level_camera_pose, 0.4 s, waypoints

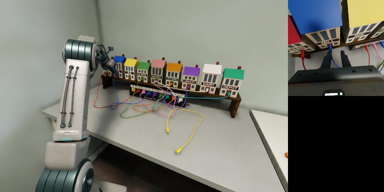R -207 248 918, 35 77 53, 83 0 -56, 28. Base. Camera 430, 0 43 90, 100 -1 0
R448562479535577553583500444028 B500500500

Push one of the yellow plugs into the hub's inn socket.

R459558455554578531551500414031
